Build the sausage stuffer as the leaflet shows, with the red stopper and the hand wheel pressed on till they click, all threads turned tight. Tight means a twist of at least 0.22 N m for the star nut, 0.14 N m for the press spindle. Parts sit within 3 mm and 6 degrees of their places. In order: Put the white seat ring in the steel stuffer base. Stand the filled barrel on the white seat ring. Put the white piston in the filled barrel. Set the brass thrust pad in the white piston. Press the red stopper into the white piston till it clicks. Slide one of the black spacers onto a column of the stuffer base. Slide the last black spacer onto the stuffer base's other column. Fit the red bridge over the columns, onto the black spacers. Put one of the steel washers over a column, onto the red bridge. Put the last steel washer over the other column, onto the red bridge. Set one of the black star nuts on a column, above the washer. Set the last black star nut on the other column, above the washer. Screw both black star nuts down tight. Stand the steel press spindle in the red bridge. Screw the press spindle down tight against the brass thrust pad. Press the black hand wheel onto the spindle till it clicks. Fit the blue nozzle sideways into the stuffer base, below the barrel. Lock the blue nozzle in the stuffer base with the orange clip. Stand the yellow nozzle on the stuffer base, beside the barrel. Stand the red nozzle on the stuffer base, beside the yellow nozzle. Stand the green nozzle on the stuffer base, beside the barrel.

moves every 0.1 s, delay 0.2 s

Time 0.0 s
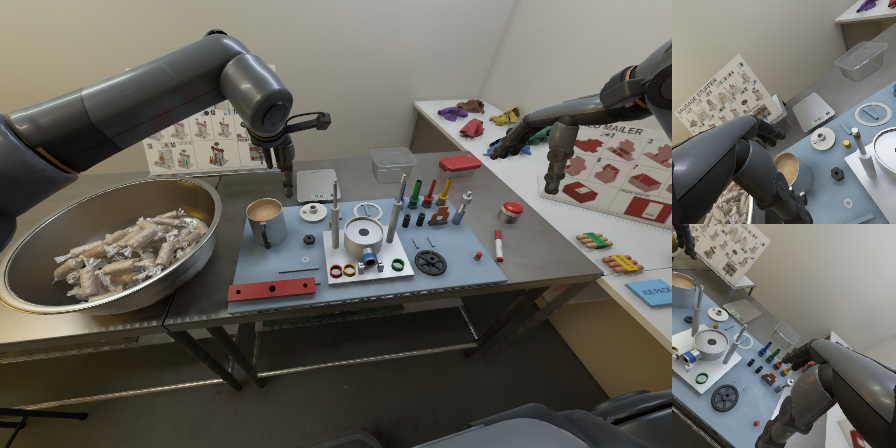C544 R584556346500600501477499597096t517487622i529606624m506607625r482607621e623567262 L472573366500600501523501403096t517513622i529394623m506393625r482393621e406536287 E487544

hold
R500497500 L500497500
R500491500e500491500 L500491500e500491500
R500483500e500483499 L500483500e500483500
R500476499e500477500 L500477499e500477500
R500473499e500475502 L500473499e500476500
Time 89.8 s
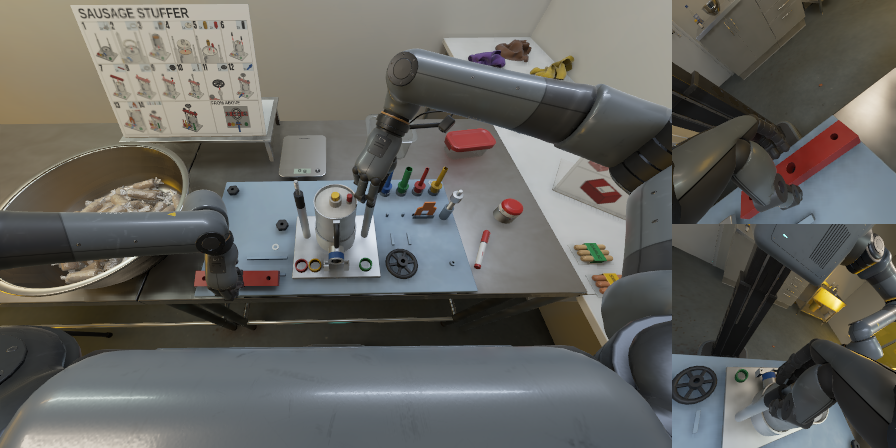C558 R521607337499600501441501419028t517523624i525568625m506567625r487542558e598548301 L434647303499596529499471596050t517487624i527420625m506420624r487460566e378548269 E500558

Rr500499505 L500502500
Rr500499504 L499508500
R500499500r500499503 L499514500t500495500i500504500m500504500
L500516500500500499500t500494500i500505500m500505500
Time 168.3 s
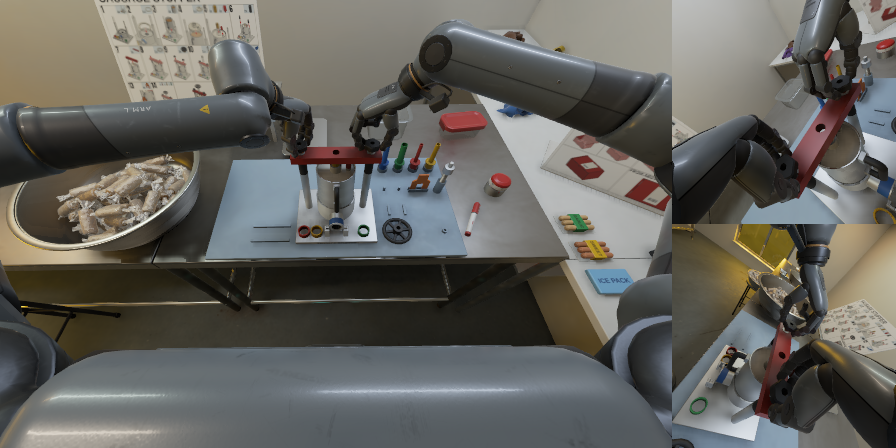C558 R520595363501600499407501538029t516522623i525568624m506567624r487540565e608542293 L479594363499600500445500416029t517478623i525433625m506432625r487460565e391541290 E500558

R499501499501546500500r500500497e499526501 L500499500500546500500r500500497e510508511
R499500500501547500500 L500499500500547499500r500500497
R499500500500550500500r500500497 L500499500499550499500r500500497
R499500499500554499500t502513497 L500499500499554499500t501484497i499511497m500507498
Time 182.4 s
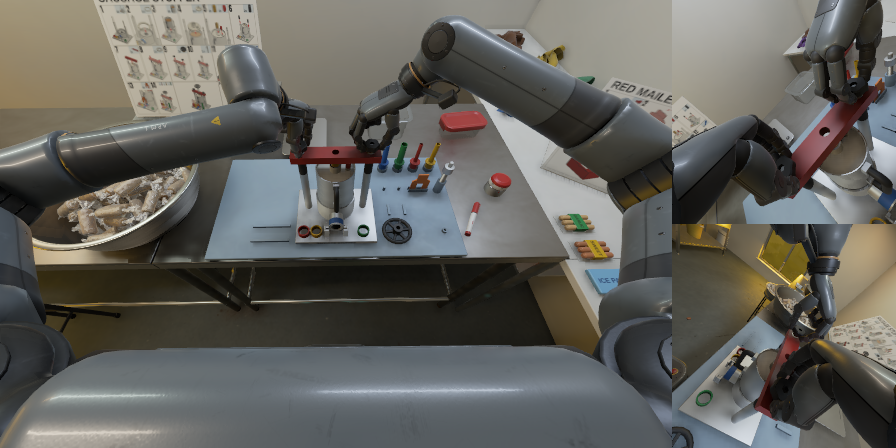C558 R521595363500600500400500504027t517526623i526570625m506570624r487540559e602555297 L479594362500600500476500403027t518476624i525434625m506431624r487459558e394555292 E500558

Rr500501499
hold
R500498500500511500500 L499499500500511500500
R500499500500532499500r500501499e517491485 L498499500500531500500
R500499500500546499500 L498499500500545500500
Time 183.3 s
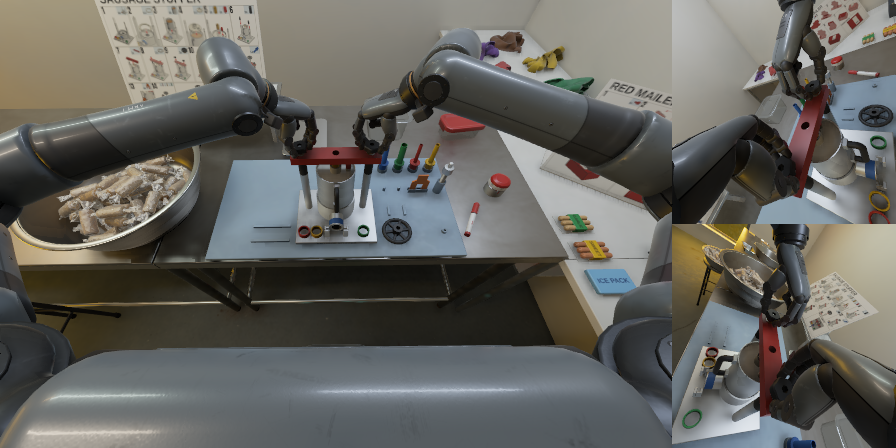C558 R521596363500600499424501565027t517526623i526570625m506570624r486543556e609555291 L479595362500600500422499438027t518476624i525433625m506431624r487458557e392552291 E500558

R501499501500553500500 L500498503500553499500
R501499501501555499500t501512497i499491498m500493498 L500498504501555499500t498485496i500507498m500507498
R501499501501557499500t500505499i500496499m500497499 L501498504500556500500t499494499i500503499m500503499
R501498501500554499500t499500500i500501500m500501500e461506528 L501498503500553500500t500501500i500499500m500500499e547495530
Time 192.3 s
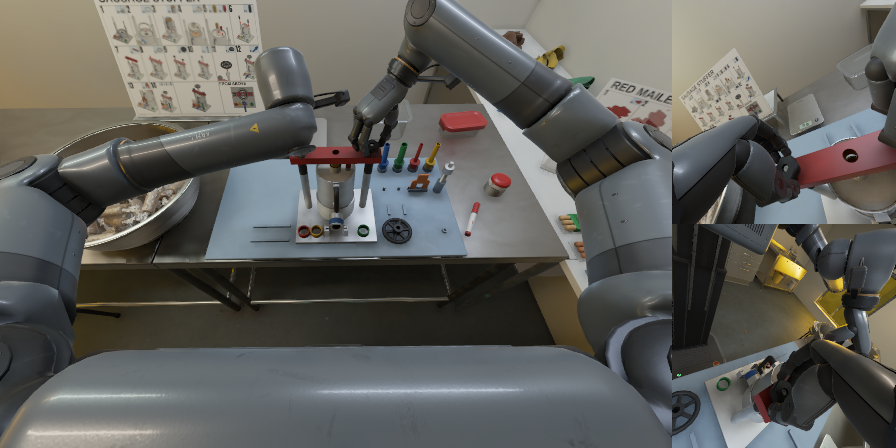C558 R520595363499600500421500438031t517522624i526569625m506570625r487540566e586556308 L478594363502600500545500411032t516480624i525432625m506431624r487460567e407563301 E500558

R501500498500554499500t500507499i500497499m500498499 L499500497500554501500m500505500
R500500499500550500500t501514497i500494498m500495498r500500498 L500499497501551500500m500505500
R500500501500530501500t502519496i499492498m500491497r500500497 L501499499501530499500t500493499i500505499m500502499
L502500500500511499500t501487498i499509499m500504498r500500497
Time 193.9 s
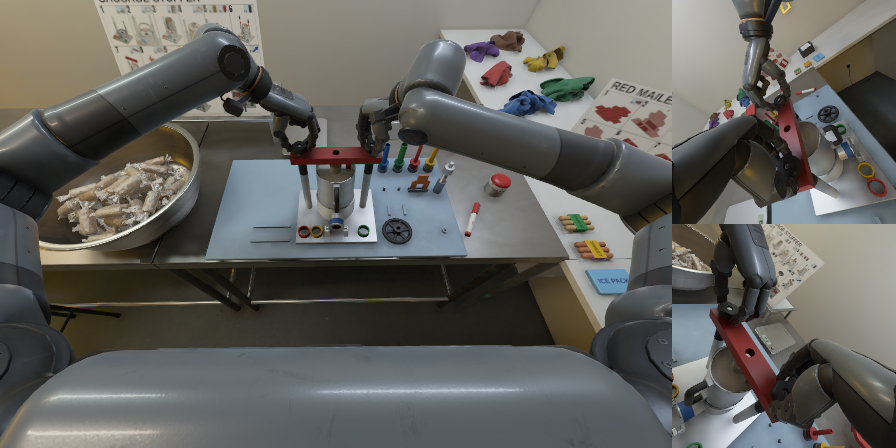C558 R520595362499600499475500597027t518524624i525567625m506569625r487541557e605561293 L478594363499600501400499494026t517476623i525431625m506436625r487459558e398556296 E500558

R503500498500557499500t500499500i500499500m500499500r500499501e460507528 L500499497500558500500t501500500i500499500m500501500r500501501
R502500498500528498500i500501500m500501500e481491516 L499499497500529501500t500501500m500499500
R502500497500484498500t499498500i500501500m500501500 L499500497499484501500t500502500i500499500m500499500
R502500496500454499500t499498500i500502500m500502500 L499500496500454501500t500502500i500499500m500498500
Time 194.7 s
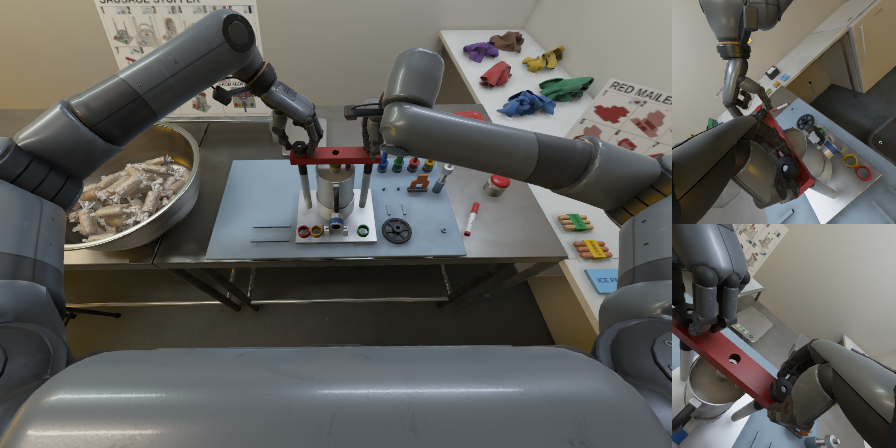C558 R520596363500600499470501596038t517519624i526574625m506574625r487541559e606558294 L478594363498600500401498489038t517481624i526426625m506429625r487459559e397556296 E500558

R500500501500448501500i500501500r500500505 L502500499501449499500t500499500i500500499m500499500r500500505e487506485
R501499500500448501500i500499500 L503499499501449499500i500501500
R501498500500447501500r500500502 L503500500501448499500
R500498501500446501500t500504500i500496500m500496500r500500502 L502500501501447499500t500496500i500503500m500503500r500500501
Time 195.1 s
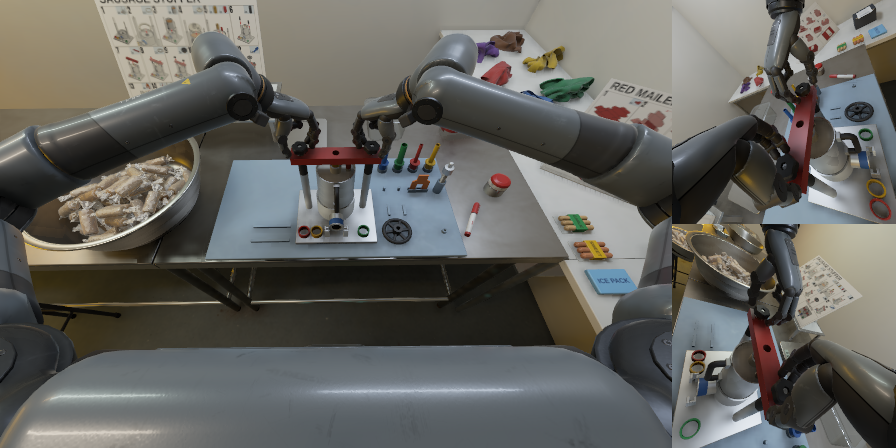C558 R521596363501600500413501549043t517517624i526577625m506577625r487540565e608555292 L478595363499600499436499424044t517483624i526424624m506423624r487460566e391557290 E500558

R499499501500444501500t500506500i499494500m500494500r500500501 L501500501500445500500t500495500i500505500m500505500
R499500501500444501500i499494500m500494500 L501500501500444500500
R500499501499443500500t499505500i499494500m500494500 L501499500501444500500t500496500i500504500m500505500
R500499500499454500500t499499500i499494500m500494500 L501499499501454501500t500496500i500504500m500505500e533499524
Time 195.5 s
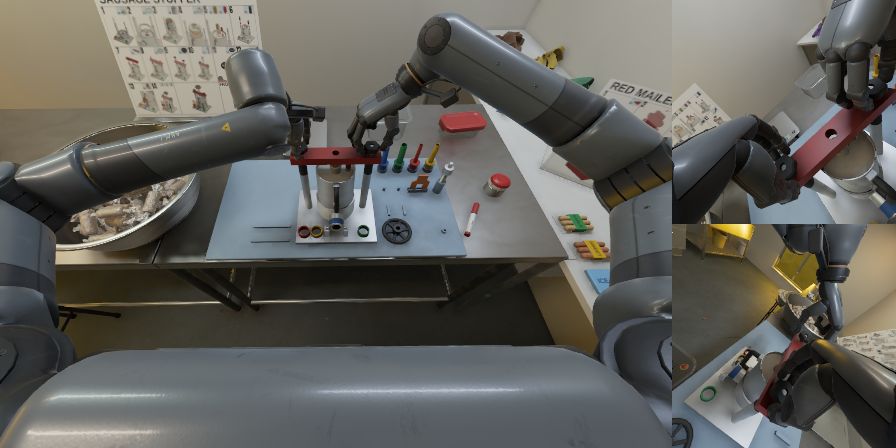C558 R521596363500600501404500472033t517522624i526571625m506571625r487540567e595557302 L479595363501600499510499400035t517479624i526428625m506427624r487460567e400563296 E500558

R499499499500494500500t499501499i500498499m500498499 L501499499500494501500t500499500i500504500m500505500e502485506
R500500499500534499500t500508498i500496498m500497498r500500499 L500500499500534501500i500499500m500501500
R501500498500552499500t501517496i500494498m500496498r500500497e543499473 L500499497500553500500t501492498i500502499m500502499r500500499
R500499498500556499500t503519496i499491498m500493498 L500499497500556500500t500484497i500505499m500504498r500500497e468497473
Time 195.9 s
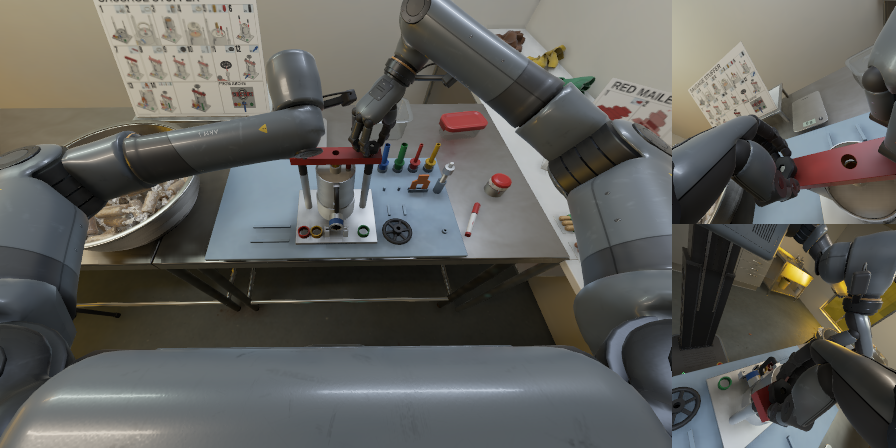C558 R520596363500600500409500458030t516522623i525569625m506569625r487540567e592557304 L479594362501600500524500403031t517479624i525431625m506431625r487460567e402559298 E500558

R500500499500555500500m500492497r500500497 L501499499500555499500t501483496i499507498m500507497
R500500499500553501500r500500497 L501499499500553499500m500508497r500500497
R500500499500551501500r500500497e518499482 L501499499501551499500t501484496i499508498m500509497r500500497
R500500499500550500500i499491498r500500497e507517489 L501499500501550499500r500500497
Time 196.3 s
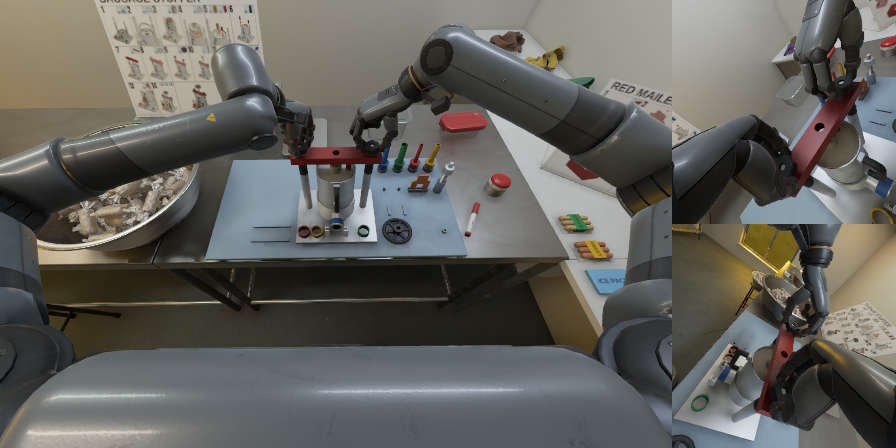C558 R521596363501600500404501527027t516524623i525568625m506569624r487540563e604555296 L479595362499600499455499411028t517475623i525432624m506430624r487460564e394558291 E500558

R500500499500550500500 L502499500500549499500r500500497
R500500499501551500500t504516496r500501497 L502499500500550499500
R500500499501553500500 L502499500500552499500m500508498r500499497
R500500499501555500500 L502499500500555500500
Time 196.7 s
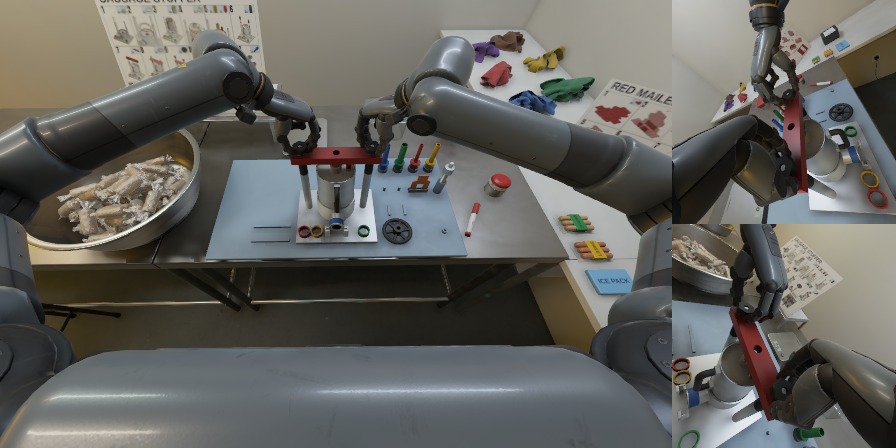C558 R521596363500600499454501589027t516525623i525569625m506569624r487540559e608560291 L479595362499600500404499472028t517476623i525433624m506432624r487460560e395555293 E500558

R500500499501546499500t503515496r500501499 L503499500500547500500
R500500499501525499500 L503499499500525500500t500483496i500506499r500499499
L503498499500507500500
Rr500501499
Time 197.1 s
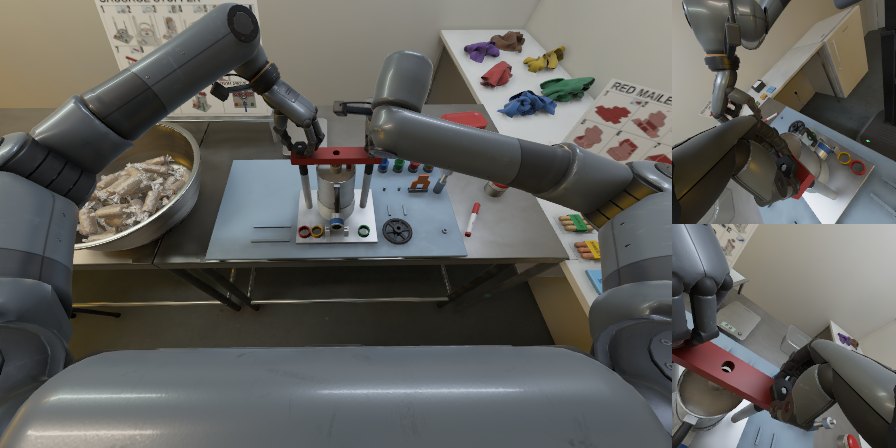C558 R521596362499600500513500599027t516525623i525568625m506569624r487542557e599564297 L479595362500600500405500532028t518477624i525433624m506433624r487458558e406557302 E500558

L503499499
L501499499
hold
Lt498482495m500506497r500499499
hold
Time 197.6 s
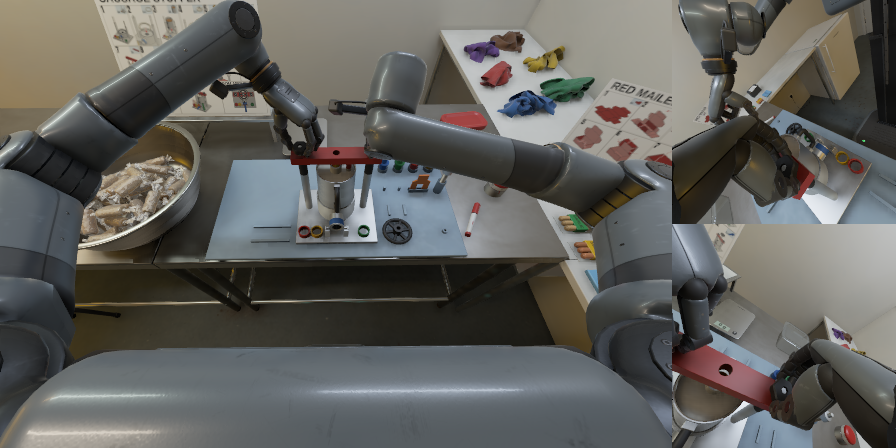C558 R520596363500600500514500599027t517525623i525569625m506569624r486543557e599564298 L478595362500600500406500533028t518476624i525433624m506432625r487458557e406557302 E500558

R501499499500507500500t502510498i499493499m500494499 L502499499500507500500t499488497i500504499m500504498
R501499499499528500500t501502500i500498500m500499500 L503499500500527501500t501498500i500501500m500502500r500501501
R501500499500533500500t500499500i500501500m500501500e476496518 L504499500500533501500t501501500i500499500m500500501
R501500500500500500500t500498500e504484502 L504499500500501501500t501501500i500498500m500499500
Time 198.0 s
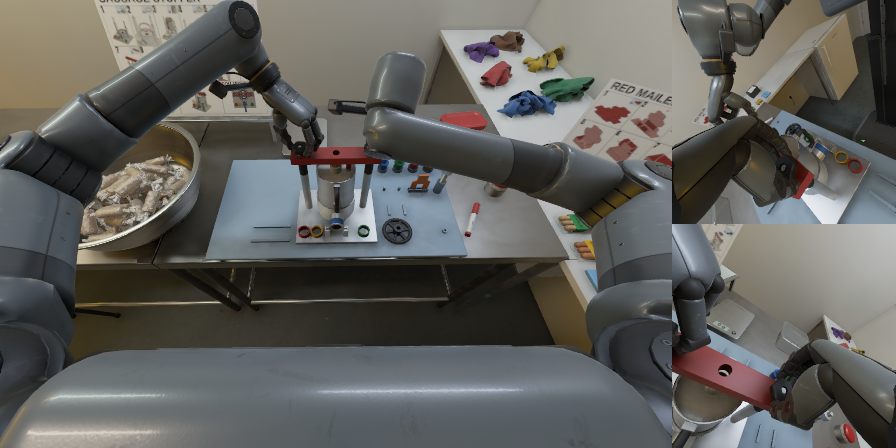C558 R521596363499600500522500597028t517525623i526569625m506569625r486543557e595565301 L478595362500600500409500541028t516476623i525433624m506431624r486457556e410557305 E500558

R502500499500464500500t500498500i500502500m500501500e529489482 L502500499500463501500t500501500i500498500m500497500
R502499497500447500500t500498500i500503500m500502500 L501499497500446501500t500501500i500498500m500497500
R501498497500445500500t499496500i501506500m500505500r500499502 L500499497500445500500t500504500i501494500m500493500r500501502
R500499499500446501500r500498506 L500500499500446500500r500501505e465492472
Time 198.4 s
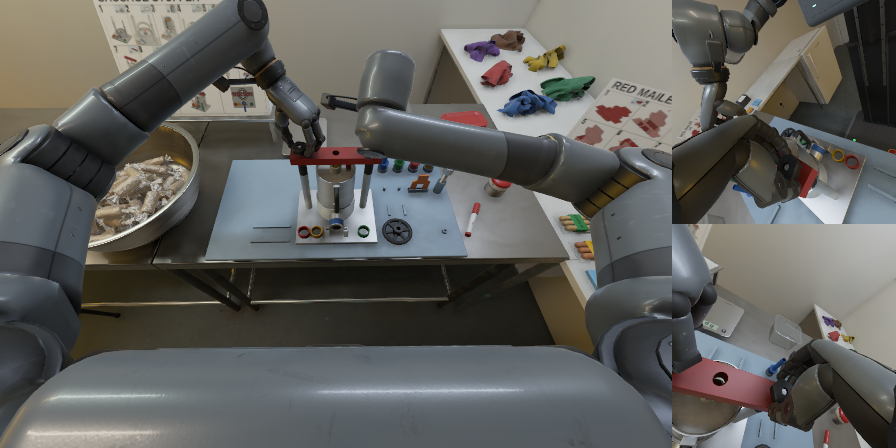C558 R520596362499600499509501600033t517522624i526571625m506571625r486543556e602561296 L479595362499600500404499527034t517481624i526430624m506430625r487458557e403557300 E500558

R500500501500447501500i500503499r500497507 L499502500500448499500t499503500m500496500r500502506
R500500502500448501500t500499500m500501500r500499506 L500502500500449499500t499500500r500501506e482499482
R500498502501448501500i500500499r500500504 L500501500500449500500r500500504e493512490
R500498501501447502500i500499500r500500503 L500500500500448500500r500500503
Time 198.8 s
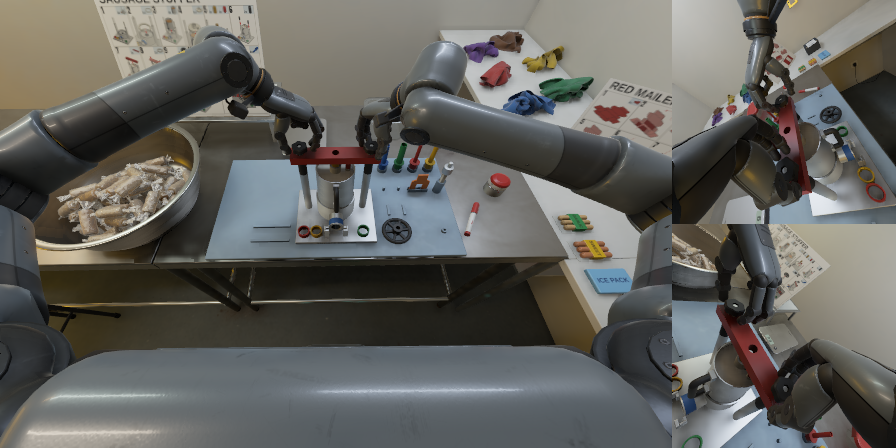C558 R520596362501600499436501577041t517518624i526576625m506576625r487540563e608556291 L479595362500600500413500452044t517484624i526425624m506424625r487460563e392555290 E500558

R500499501500447501500t500502500m500498500r500500502 L500500501501447500500t500498500i500501500m500502500
R500499501500446501500t500505500i500496501m500495500 L501500501501445501500t500494500i500504500m500506500r500500501
R500499501499444501500t500505500m500494500 L501500501501444501500
R500499500499443500500t500505500i500495500m500494500 L501500501500443501500t500495500i500504500m500506500
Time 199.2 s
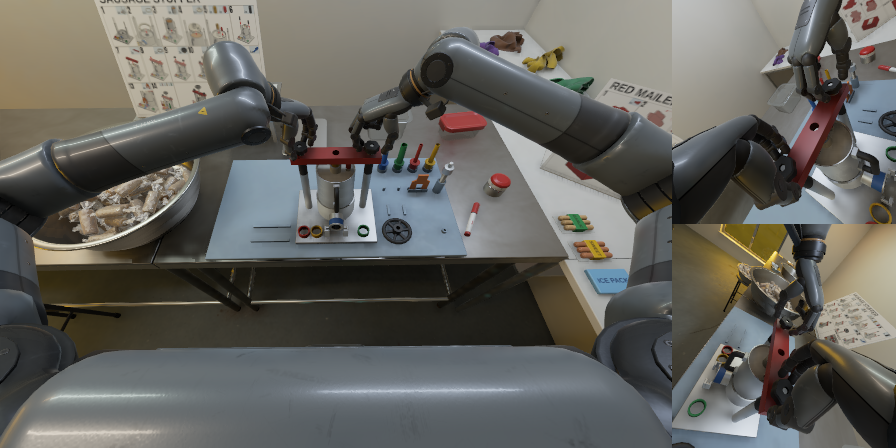C558 R521596363501600501401501510040t517519624i526576624m506575625r487540566e601557298 L479595362501600499471500404041t517482624i526425624m506425625r487460566e395561293 E500558

R500499500500445500500t500504500i499494500m500499500 L500500501500445501500t500495499i500504500m500501499e541506528
R499499499500476500500t500499500i499494500 L500499499501476502500t500495500i500504500e515488514
R499500498500521499500t500501500i500499500m500498500 L500499498501520502500t500501500i500504500
R500500497500549498500t500508499i500497499m500495499r500500499e540501476 L499498497500548501500t500501500i500504500
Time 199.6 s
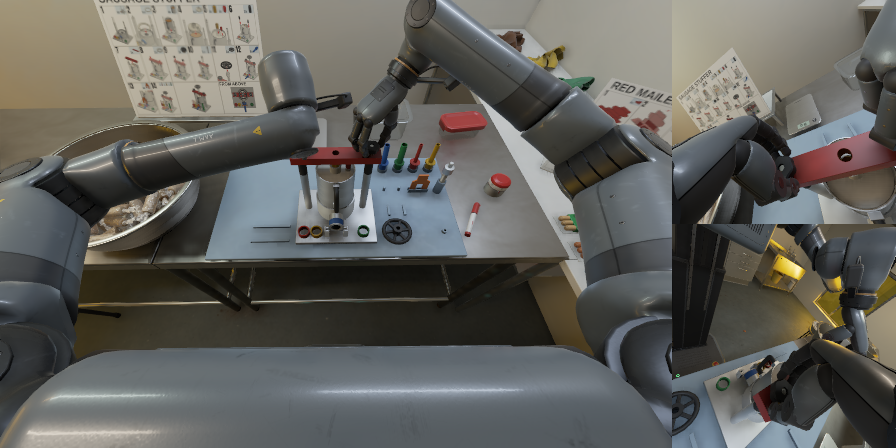C558 R520596363499600500422500438030t517523624i526570625m506570625r487540567e586557307 L479595362502600500545499411031t516476624i526430624m506428625r487460567e407562301 E500558

R500499498500556499500t501515497i500494498m500492498r500500497 L499499497500556500500i500502500e466496473
R500500500500555500500t502518495i499492497m500490496 L499500499500555500500t500493499m500502500r500500499
R500500501500554501500i499493498r500500497 L499501500500553500500t501486497i500506498m500506498r500500497
R501500501500553501500t503515497r500500497 L499500500501552499500t501482496i499509498m500508498
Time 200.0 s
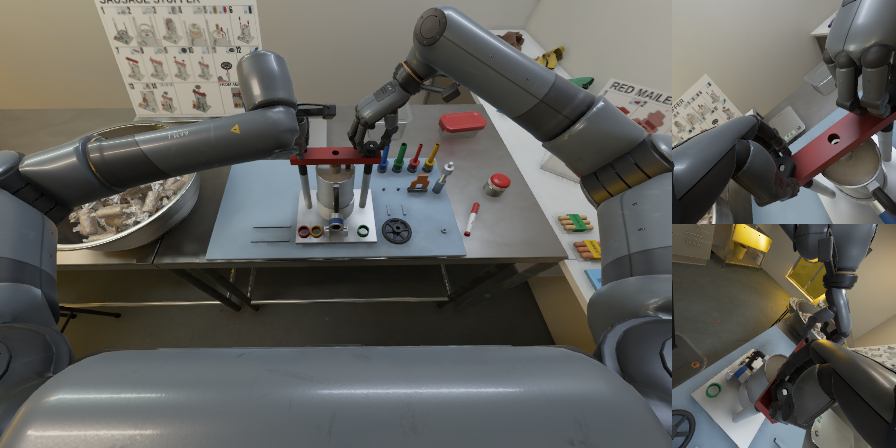C558 R521596363501600500400501499028t516524624i525568624m506570625r487540565e603556297 L479595363500600500481500402031t517477624i525431625m506428624r487460567e394559293 E500558

R500500501501551500500t503513497i500495499m500490497r500500497e512510485 L499499501501552499500r500500497
R500500501501551500500t504515497i499493499m500488497r500500497e502521493 L500499502500551499500t501483496r500500497
R501500501501553500500t505517496m500487496r500500497 L500499502500552500500m500508498r500500497
R502501502500553500500t506517496 L501499502501553500500m500507498r500500497
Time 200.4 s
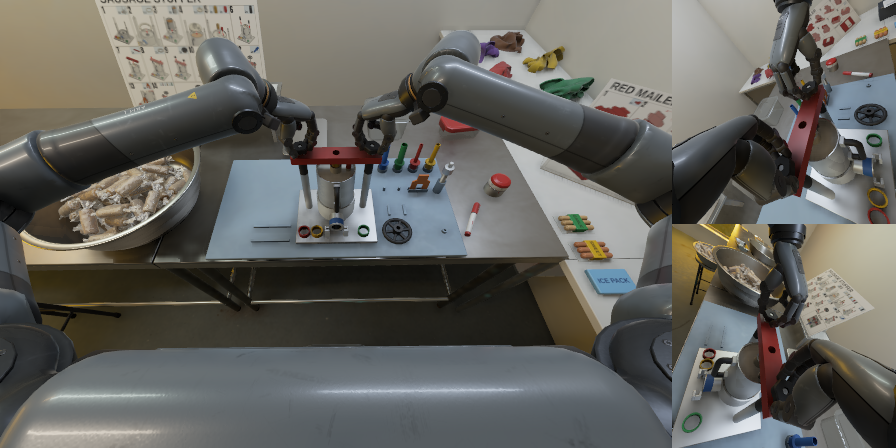C558 R520596363500600499427501568027t514525623i525568624m506571625r487540561e609559291 L479595362500600500419500442027t518474624i525433625m506429624r487460563e392555291 E500558

R502501502500555499500i499493498r500501498 L502499502500555500500r500500497
R502500501500557499500t505512498i500495499m500490497 L502499502500556500500t499488497i500505499m500505499r500500499
R506500501500558499500t499502499i500499500m500496499r500500501 L504499502500557500500t499497499i500502499m500501499r500500501
R509500500500548499500t496496500i500504501m500499500e468499523 L505499501500547500500t499501500i500500499m500499500r500500502
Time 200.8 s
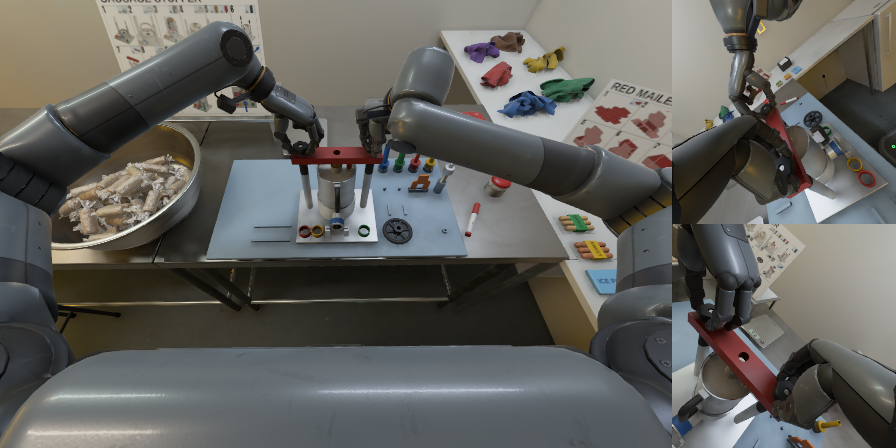C558 R519596362499600500495500600025t516527623i525565624m506572626r487541558e601565297 L479595362499600500401499515027t519474624i525433625m506430624r487460559e405557301 E500558

R507501498500508499500t497497500m500500499e499486505 L506499500500508500500t497502500i500500499
R506501497499467499500t498497500i500503500m500501499e527488484 L504499499500468501500t498501500i500499500m500497500
R503500497499447499500t499499500i500503500m500502500 L501498498500448500500t498500499i500498500m500497500
R500499498500444499500t500495500i501506500m500505500r500500501 L500499497500445500500t499503499i501493500m500493500r500500501e458496470
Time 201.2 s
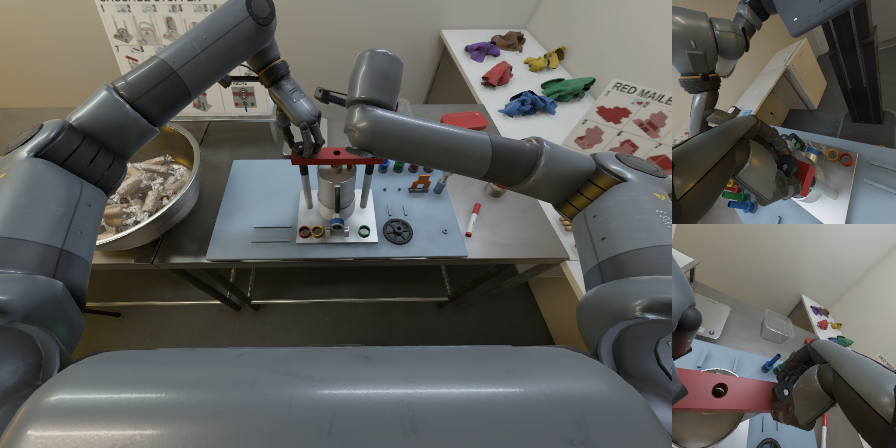C558 R520596362498600500530501595032t514522623i526569625m506572625r487541559e598562298 L479595362500600501412499547033t520480624i526431624m506429624r487460561e408557303 E500558

R498500499500445500500t502495500i501505499m500503500r500499504 L499500498500446499500m500496500r500500503
R499500500500447501500t503496500i500504499r500500506 L499500499500448499500t500501500m500498500r500500504
R500499501500448501500i500501500m500500499r500500505 L500500500500449500500r500500504e482498482
R501499501500447501500r500500503 L501501500500449500500e493517489
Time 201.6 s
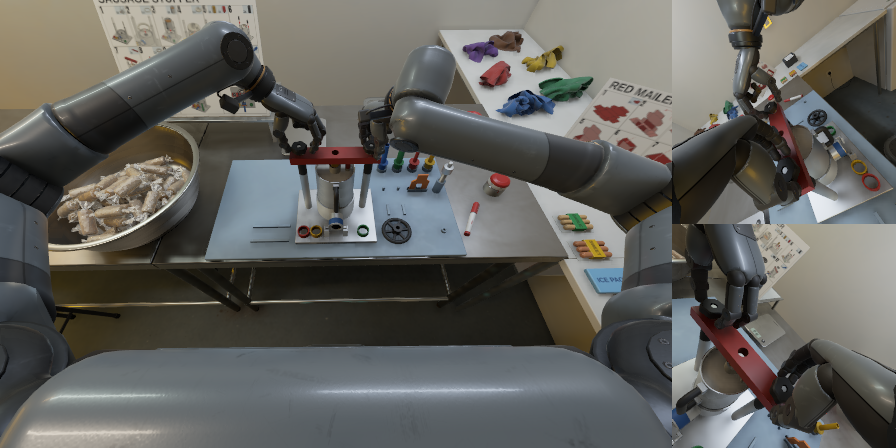C558 R520596362501600499453501588041t514518623i526576624m506577625r487540562e608558291 L479594362499600500405500470043t517483623i526425624m506423624r487460563e393554292 E500558

R500499501500447501500t501500500r500500502 L501501500500448500500t500499500e503528497
R499499501500447501500t501501500 L500501501500447500500r500500501
R499499501500445501500t501505500i500495500m500495500 L500500502501446500500t500495500i500504500m500504500
R500498501500444501500 L500500502501444501500
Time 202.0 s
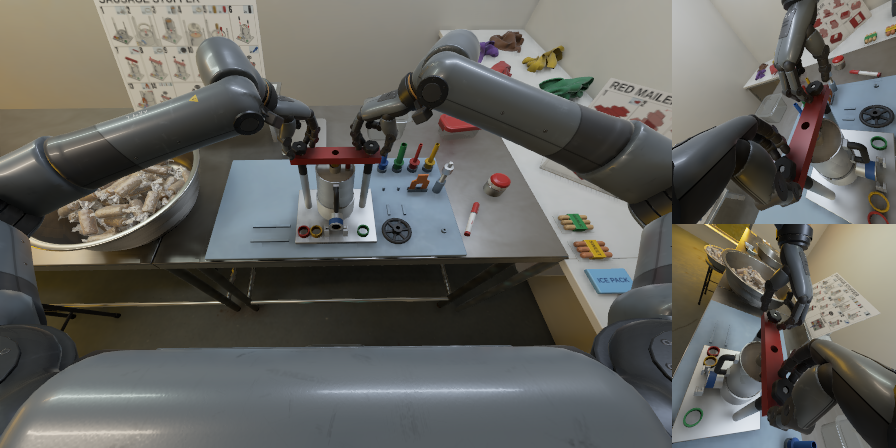C558 R520596363501600500405501532042t516517623i526576625m506576624r487540566e604557295 L479594362500600499451500413043t517483624i526424624m506424624r487460566e393562291 E500558

R501499500499443501500t500504500i499495500m500495500 L500500501500443501500t499495500i500504500m500504500
R501499500499444500500t500503500i500495500m500495500 L501500501500444501500t499496500i500504500m500504500e543507528
R500499500500472500500t500498500i500495500m500495500 L501499500500473502500t500496500i500504500m500504500e519491516
R499500500500517500500i499495500m500501500 L500500499500517502500t500496500i500504500m500499500
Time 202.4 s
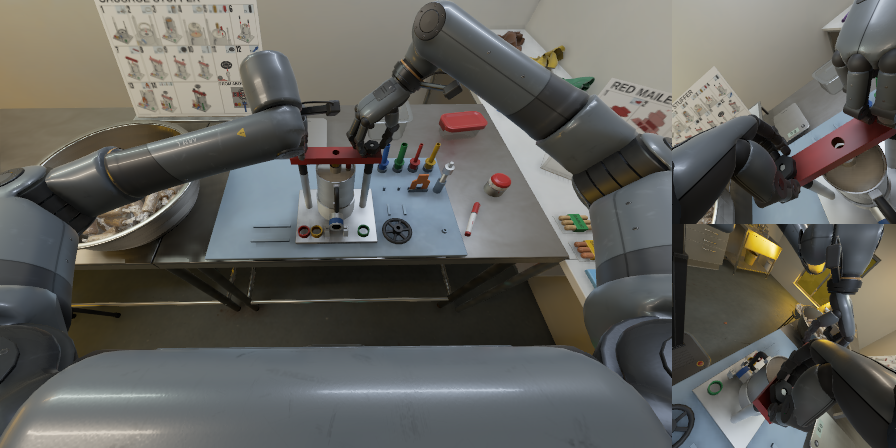C558 R521596363500600501412500452032t517522623i526571625m506571624r487540567e587557307 L479594362502600500530500405034t517478624i526428624m506428624r487460567e407567300 E500558

R501500498500546499500t500503500i500498500m500499500 L499499497500546501500t500501500i500504500m500499500
R501499498500555499500t500510498i500495498m500496498r500500498e543499471 L499499497500555501500i500504500
R500499500500543500500t501517497i499492498m500492498r500500497 L499499500500542500500t500496499i500501500m500503499
R500500501500521501500t501516496i499492498m500491497 L499500501500520500500t501489498i500505499m500506499r500500498
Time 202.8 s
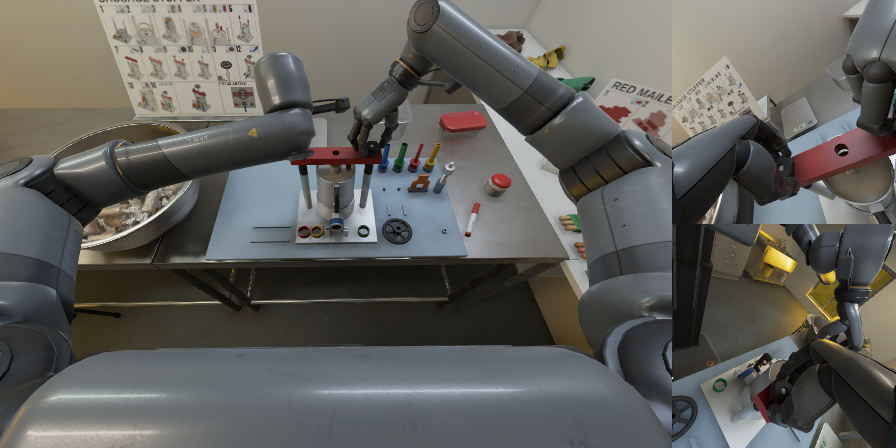C558 R521596363501600500403501477031t517522623i525569625m506570625r487540567e598558300 L479594363501600500504500400031t517477624i525432625m506427625r487460567e398561295 E500558

Rt504516496m500490497r500500497 L500501501t501483496i499508498m500508498r500500497
Rr500500497 L500500501500501500500t501483496i499508498m500508498
Ri499493498r500500497 Lt501483496i499508498r500500497
Rr500500497 Lr500500497
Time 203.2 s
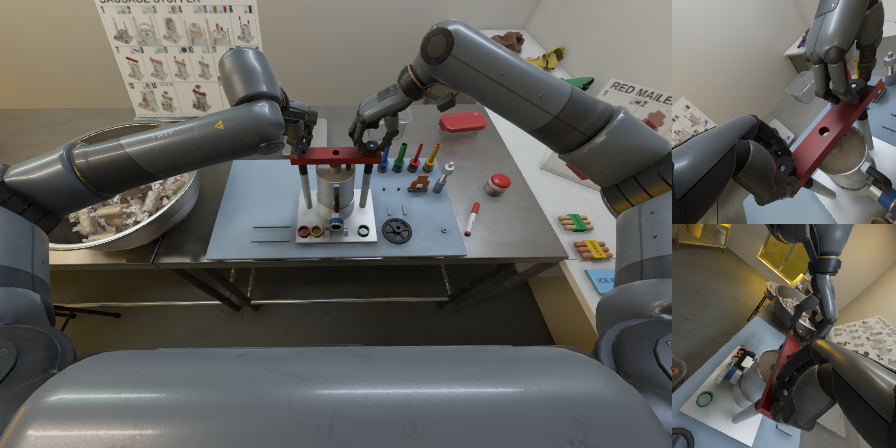C558 R521596362500600500400500505027t514524623i525567624m506570625r487540563e602557297 L479594362500600500476500403027t517475623i525433625m506430624r487460565e395561292 E500558

R500500502500505500500t507529491i499486496m500484494 Lr500500497
R500500502500511500500t509543481i498478492m500477490r500501498 Lr500500497
R500500502500515500500t509544479m500476489r500501498
R501500503500516500500t510545478i498477491m500475489 Lr500499497
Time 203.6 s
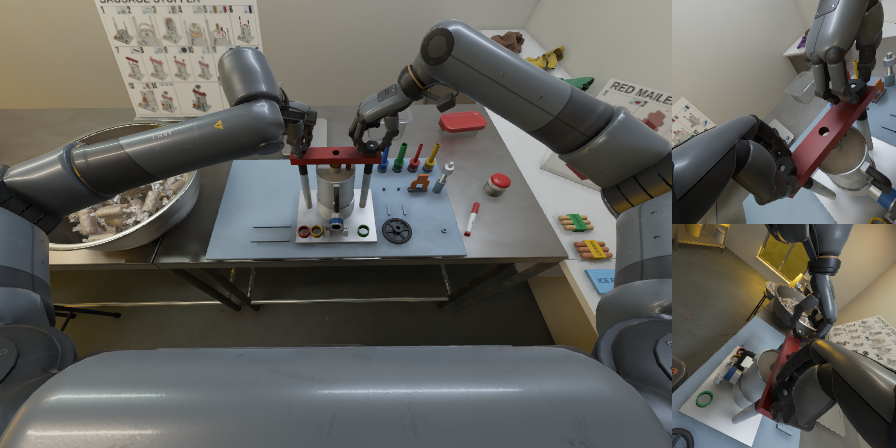C558 R521596363500600500400500509026t515524623i525566624m506569625r487540559e603557296 L479594362500600500476500403027t517475624i525433625m506430624r487460561e395561293 E500558

R501500504500517500500r500501498
R502500505500517500500i498479492m500474488
R502500506501517500500 Lr500499499
R500501502500495500500 L500501502
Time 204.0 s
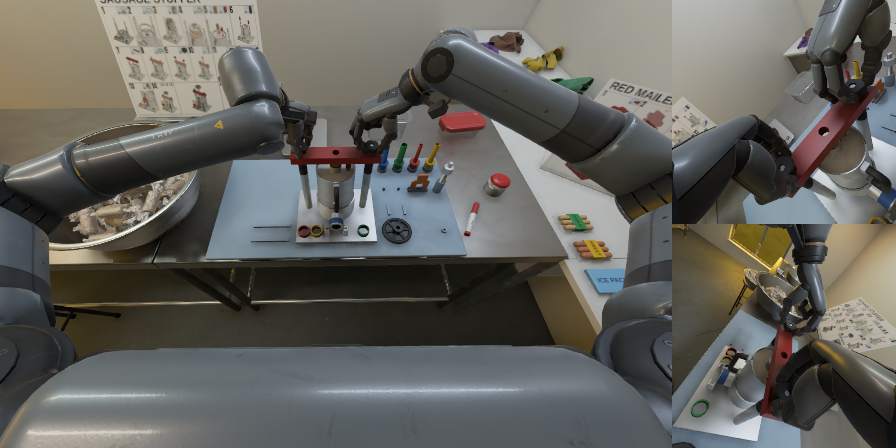C558 R520596362500600499405500530023t515526623i525563624m506570625r487542557e606557294 L479594363500600500476501403027t517474624i525432625m506429624r487459558e395561293 E500558

R501501502
hold
hold
hold
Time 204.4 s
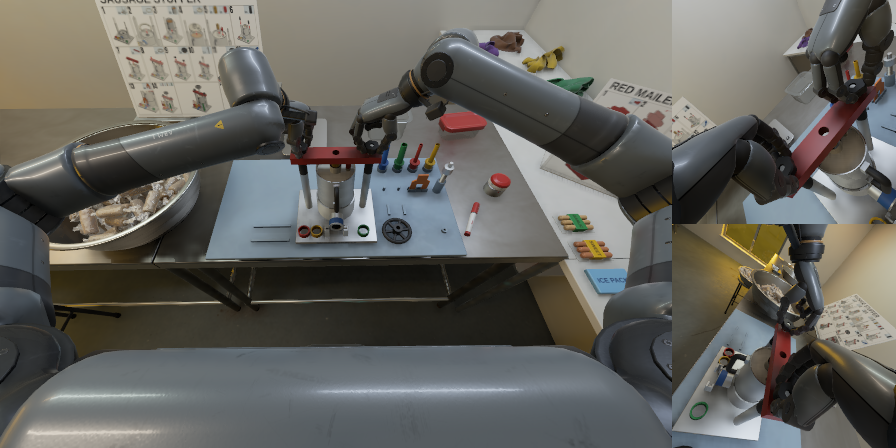C558 R520596362499600499404500528023t517526623i525563624m506569625r487542557e606557294 L479594362500600500476500403027t517475624i525433625m506430624r487458557e395561293 E500558

hold
R500501502500500500500t504526491i499489496m500485494
R501501502500499500500t500503500i500499500m500498500
R501501502500498500500t500499500i500501500m500501500
R501501502500498499500t500499500i500501500m500501500
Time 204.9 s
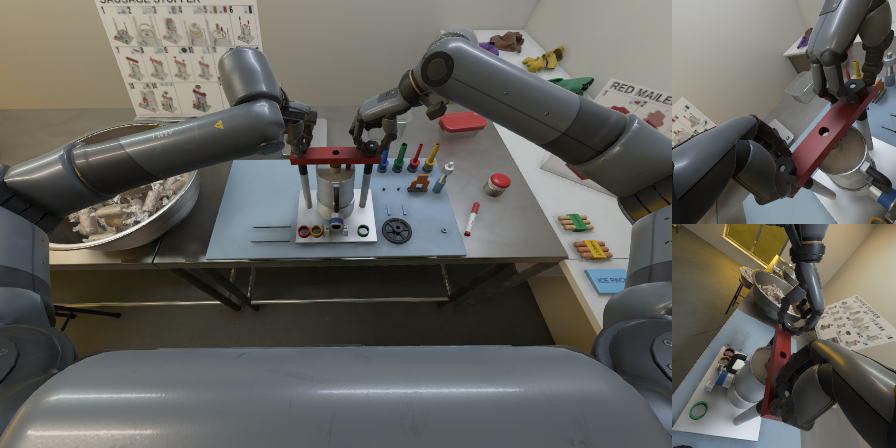C558 R520596362499600500404499527025t517525623i525564624m506570625r487542557e606557294 L479594363500600500476500403027t517475624i525433625m506430624r487458557e395561293 E500558

R501501502500498499500t500499500i500501500m500502500
R500501502499497500500t500498500i500502500m500502500
R500501502499491500500t500492500i501509500m500507500r500499503 Lt500483495r500499499
R500501502500484500500t500492500i501512500r500499505
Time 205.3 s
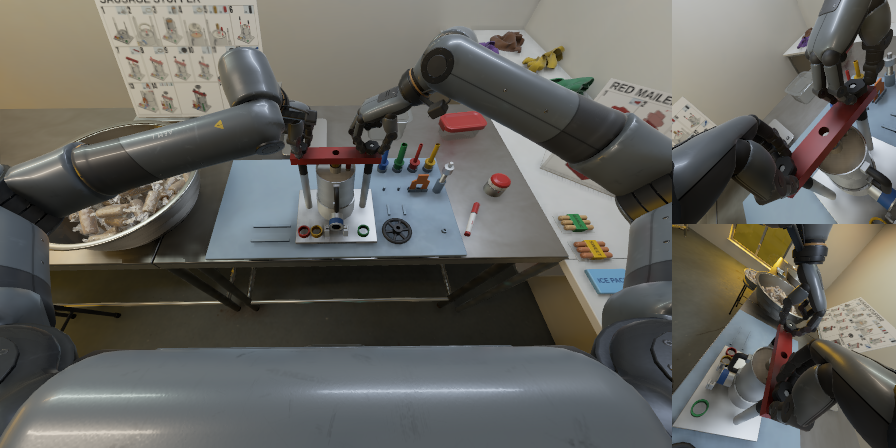C558 R520596362500600499403500523030t517523623i525567625m506573625r487542557e605557295 L479594363500600500476500403027t517475624i525433625m506430624r487458557e395561293 E500558

R500500501500481500500t500495500i501509500m500503500r500500506
R500500501500481500500t500505500i500496500m500495499r500499508
R500500501500481500500t500507500i500495500
R500500501500483500500i500495500m500494500r500499503
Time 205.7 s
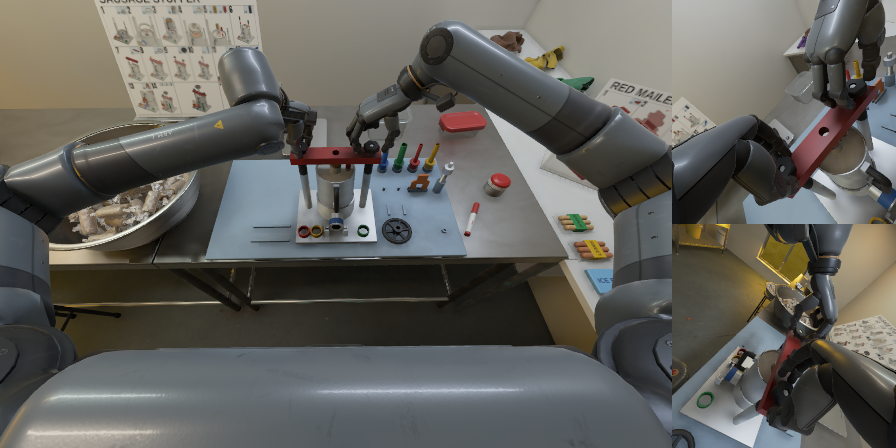C558 R520596362500600499400500498042t517517623i526576625m506577625r487541564e600558299 L479594362500600500476500403027t517475623i525433625m506430624r486457556e395561293 E500558

R500500501500490500500t500504500i500495500m500495500
R500500501500498500500t500499500m500495500
R499500501500502500500i500495500m500495500
Ri500495500m500501500
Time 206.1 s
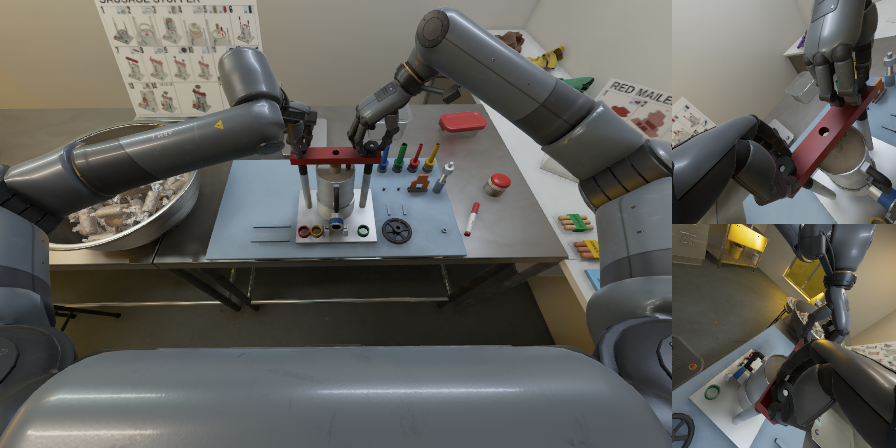C558 R521596363500600500402500482031t517522624i525569625m506570625r487540567e597559301 L479594362500600500476500403027t517475623i525433625m506430624r486457556e395561293 E500558

R500500501500502500500i499495500m500501500
Rt500504500i500499500m500497499
R501501501t501511498i500496498m500493498r500500498
Rr500500497
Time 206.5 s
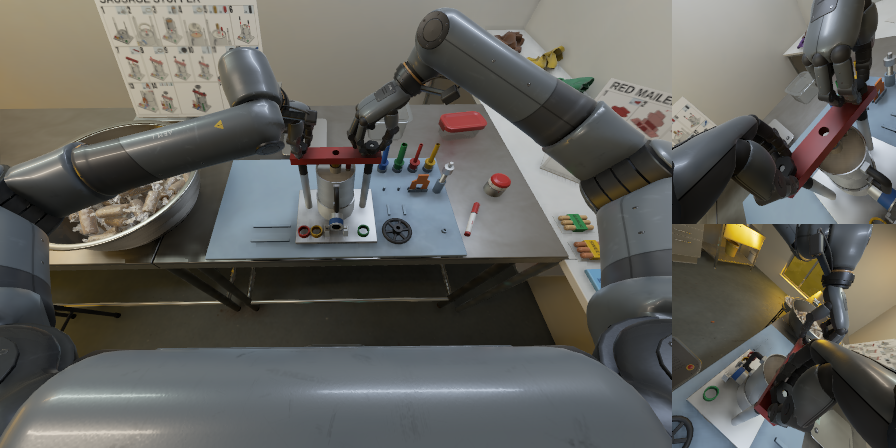C558 R520596363500600500401500485030t517521624i525566625m506570625r487540567e598559301 L479594362500600500476500403027t517475623i525433625m506430624r486457556e395561293 E500558

Rt501511498i500494498m500494498r500500497
Rr500500497
R500501502t500511498m500493498r500500497
Rr500500497
R501502502t501512497i499493498r500500497
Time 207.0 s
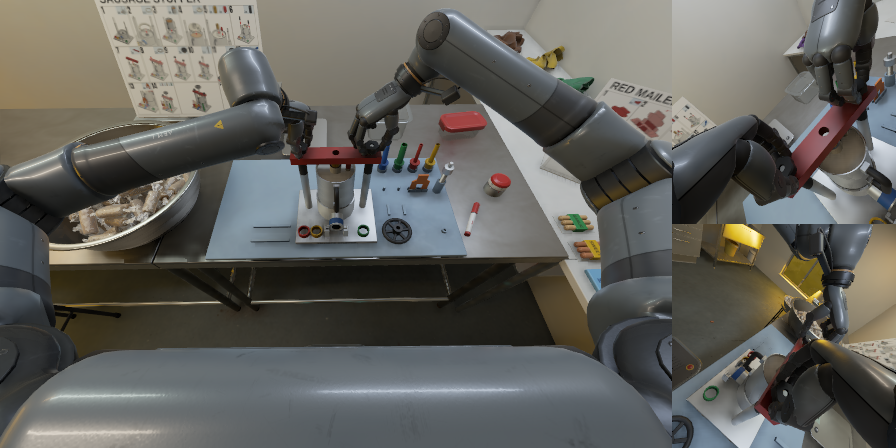C558 R520596363500600500401500485028t517523623i525566624m506569624r487540563e598559301 L479594362500600500476500403027t517475623i525433625m506430624r486457556e395561293 E500558

Rt501514497i499492498m500492498r500500497
Rt501516496m500491497
Rr500501498
R500501502499503500500t502527492i499486496m500485495
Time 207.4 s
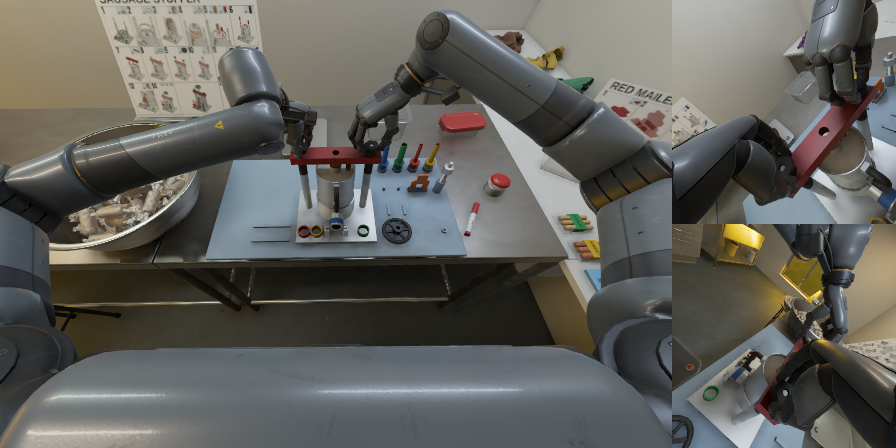C558 R520596363500600500401500485027t517523623i525566624m506568625r487540559e598559301 L479594363500600500476500403027t517475623i525433625m506430624r486457556e395561293 E500558

R500501502499510500500t504541483i498478492m500478491r500502500
R501501502500515500500t505544480i498477491m500477489r500502500
R501501503500517500500t507545479i498476491m500475489r500501499
R501502504500517499500r500501499e511494492
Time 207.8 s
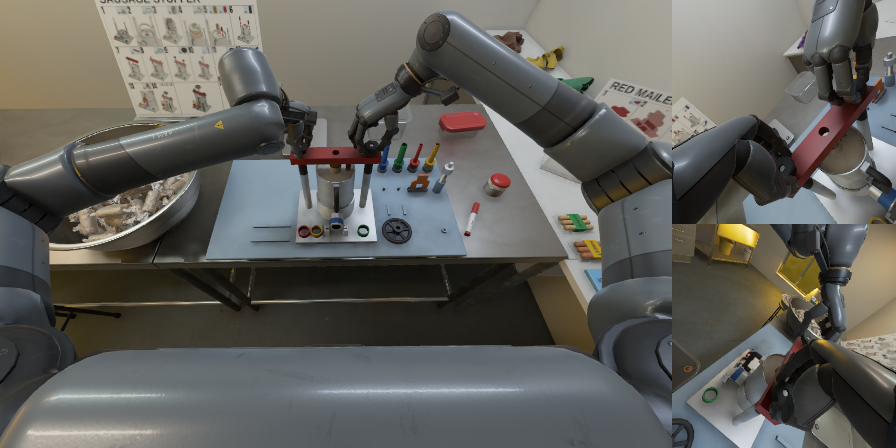C558 R520596363500600499400500493026t515524623i525565624m506568625r487542558e600559299 L479594363500600500476500403027t517475623i525433625m506430624r486457556e395561293 E500558

R501502504500517499500i498477491m500474488
R502502505500517500500t512545478
R502502505500518500500
R502502506501516500500 Lt499484496m500509497
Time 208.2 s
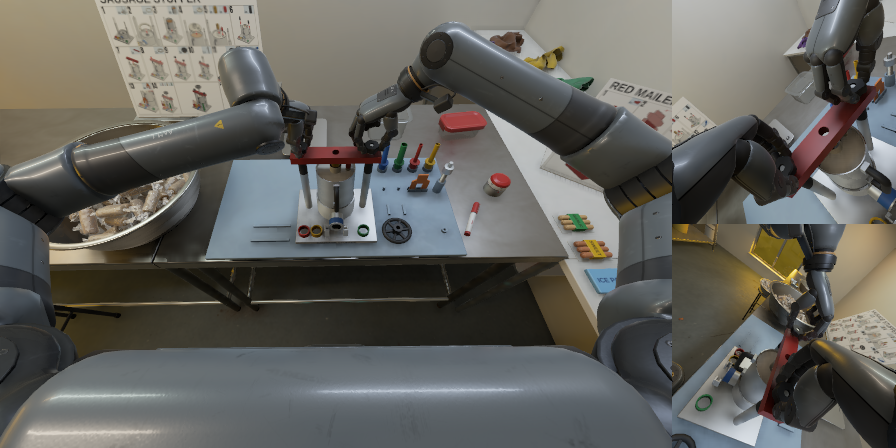C558 R520596363500600499401500516025t510524623i525563624m506569625r486543557e604557296 L479594363500600501476501403027t517474623i525433625m506429624r486457556e395561293 E500558

R500501502500496500500t516545478 L500501502
R501501502
hold
hold
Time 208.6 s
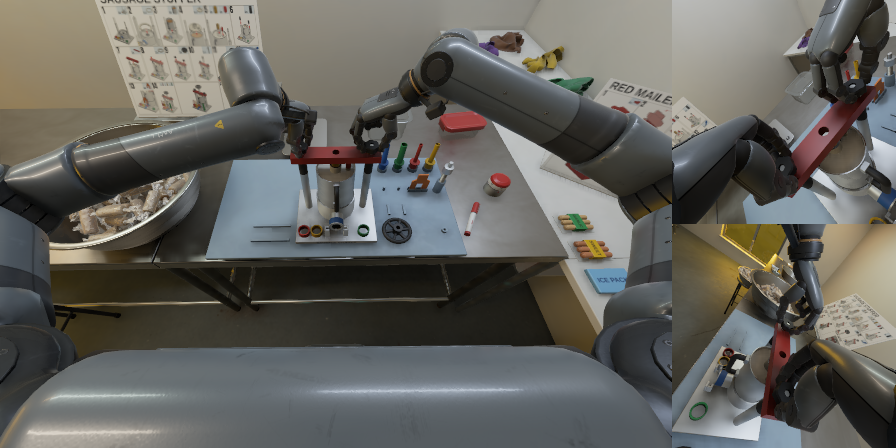C558 R520596362499600499402500521025t511524623i525563624m506569625r486543557e604557296 L479594363500600501476501403027t517474623i525433625m506430624r486457556e395561293 E500558

Rt515546478
hold
Rt511532489i499485495m500482493 L500501501500506500500
Rt502508499i500496499m500496499 L500501501500524500500
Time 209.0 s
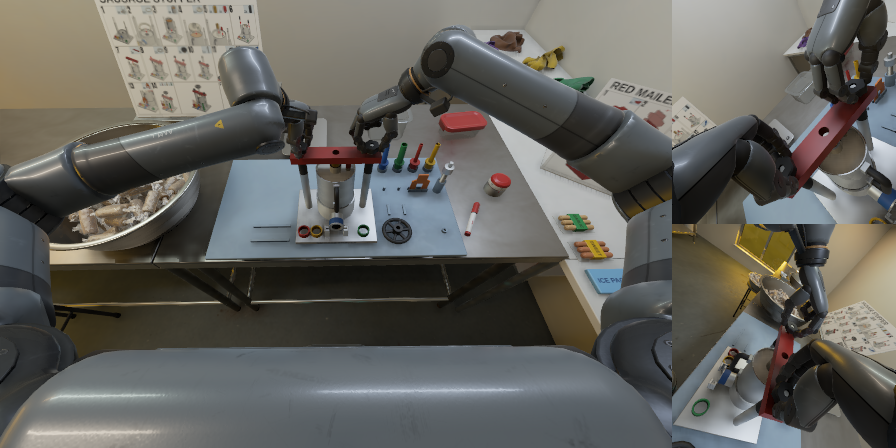C558 R520596362499600499402500520025t512524623i525563624m506568625r486543557e604557295 L479594363500600500476500403027t517475624i525433624m506430624r486457556e395561293 E500558

Rt499499500i500501500m500501500 L499501502500541500500
Rt500499500i500501500m500501500 L499501502500549500500
Rt501499500i500502500m500501500 L499501502500546499500
Rt501499500i500502500m500502500 L500501503500534499500
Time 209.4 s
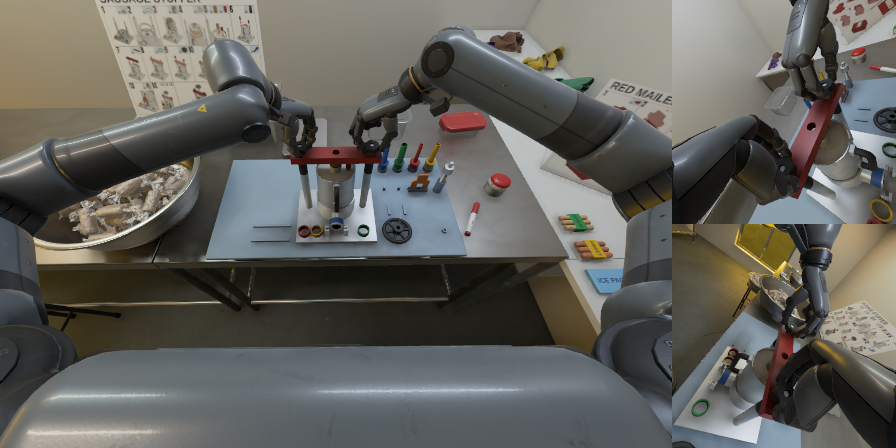C558 R520596362499600499402500521030t511522623i525565625m506571625r486543557e605557296 L479594363499600500433499426026t520475624i525434624m506431624r486457556e392558291 E500558

Rt502494500i501507500m500506500r500499502 L499501504501523499500t494483495i500504499m500507498
Rt503494500i501511499m500509499r500498506 L498501505501518499500
Rt504496500i501509500r500497507 L500501503500499500500
Rt503500500i500504500m500501499r500499506 Lt492484495
